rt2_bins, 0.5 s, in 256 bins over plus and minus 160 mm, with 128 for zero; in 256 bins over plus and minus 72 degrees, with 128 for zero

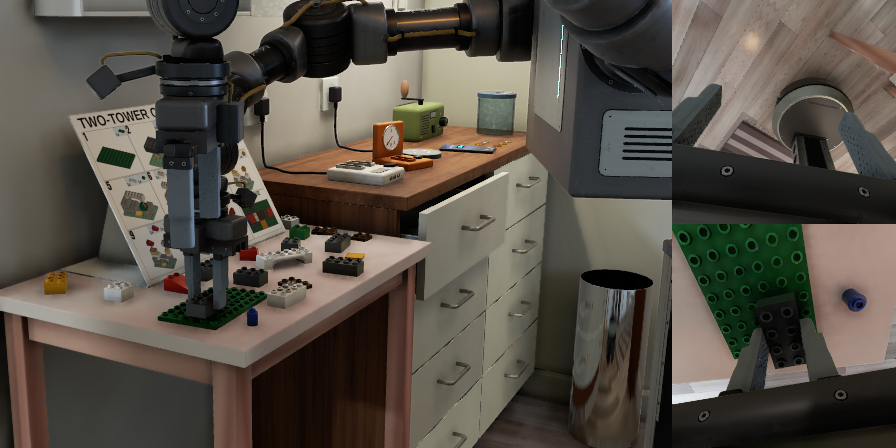R 587 -45 34, 0 0 -100, -95 33 0, 30. L 515 321 238, 0 0 -100, 0 -100 0, 110. Base. Camera 327 1155 441, 6 -97 -24, -100 -7 1

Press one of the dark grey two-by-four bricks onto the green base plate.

0 128 128 114 128 128 128 254 128 128 128 128 128 128 0 128 128 128
